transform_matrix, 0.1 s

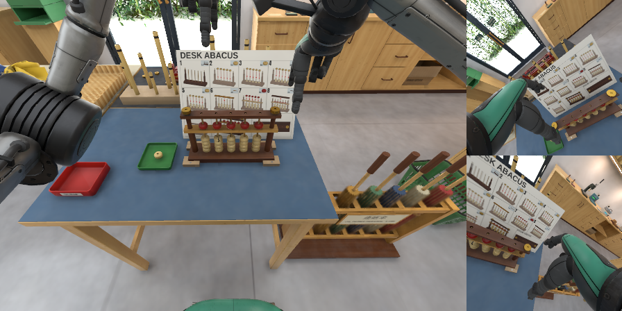R 536 -138 269, 0 0 -100, 98 -21 -1, 96, tips 15 -12 123, 23 106 124, 6 106 125, -10 40 66, -21 39 60. L 594 52 374, 0 0 -100, -100 0 0, 96, tips 15 12 123, 23 -106 124, 6 -106 125, -10 -40 66, -21 -39 60. Base. Camera 159 0 474, 68 0 -74, 0 -100 0
right matrix: 0.205 0.979 -0.005 0.536 0.979 -0.205 0.002 -0.138 0.001 -0.005 -1.000 0.269; gripper: 0.096; thumb: 0.015 -0.012 0.123; index: 0.023 0.106 0.124; middle: 0.006 0.106 0.125; ring: -0.010 0.040 0.066; little: -0.021 0.039 0.060
left matrix: 0.000 -1.000 -0.001 0.594 -1.000 0.000 0.000 0.052 0.000 0.001 -1.000 0.374; gripper: 0.096; thumb: 0.015 0.012 0.123; index: 0.023 -0.106 0.124; middle: 0.006 -0.106 0.125; ring: -0.010 -0.040 0.066; little: -0.021 -0.039 0.060
base: 0.000 0.000 0.000

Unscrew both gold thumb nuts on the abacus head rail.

right matrix: 0.188 0.982 -0.005 0.539 0.982 -0.188 0.002 -0.137 0.001 -0.006 -1.000 0.269; gripper: 0.095; thumb: 0.015 -0.007 0.124; index: 0.023 0.098 0.125; middle: 0.006 0.101 0.125
left matrix: -0.017 -1.000 -0.001 0.595 -1.000 0.017 0.000 0.056 0.000 0.001 -1.000 0.368; gripper: 0.095; thumb: 0.015 0.007 0.124; index: 0.023 -0.098 0.125; middle: 0.006 -0.101 0.125
